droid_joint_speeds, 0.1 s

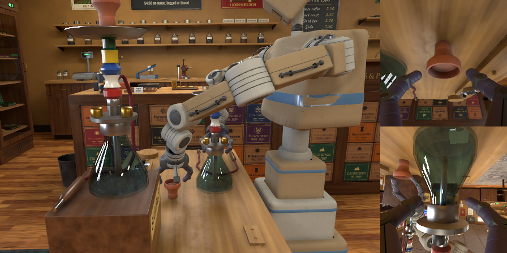R joints 71 35 -116 114 4 -11 -30, 319 20 130, 16 87 -46, -98 18 0, 68, tips 0 -43 146, 0 42 146. L joints 82 31 -111 72 -34 20 -33, 483 152 68, 9 -57 -82, 99 16 -1, 69, tips 0 43 146, 0 -42 146. Torso joints 438. Base. Camera 444 1052 462, -3 -97 -22, -100 3 -1

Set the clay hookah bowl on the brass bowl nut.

[0.00, 0.00, 0.00, 0.00, 0.00, 0.00, 0.00, 0.46, 0.000, 0.000, 0.000, 0.000, 0.000, 0.000, -0.07, -0.06, -0.01, -0.09, 0.04, 0.00, -0.03, 0.45, 0.000, 0.000, 0.000, 0.000, 0.000, 0.000, 0.000, 0.000, 0.000, 0.00]
